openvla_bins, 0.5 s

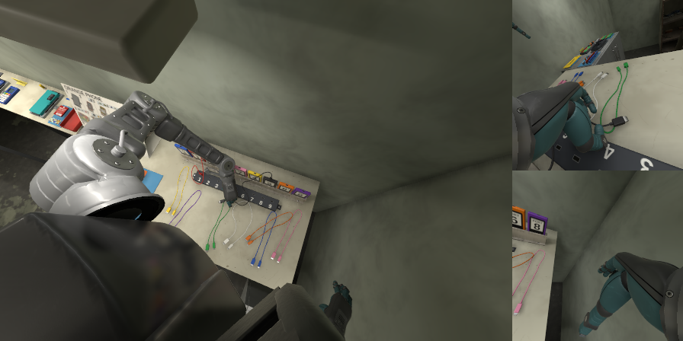R 231 425 608, -1 32 95, 80 -56 20, 96, tips 15 -12 123, 21 106 124, 4 106 125, -13 107 122. L -145 142 930, -14 41 90, -33 -88 35, 14, tips 17 -27 106, 17 -68 108, 7 -44 74, -10 -40 66. Base. Camera 968, 0 -31 -95

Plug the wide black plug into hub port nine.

128 128 128 128 128 128 255 128 128 128 128 128 128 128 128 128 128 128 128 127 129 132 130 122 132 37 128 128 128 128 128 128 128 128 128 128 128 128 128 128 128
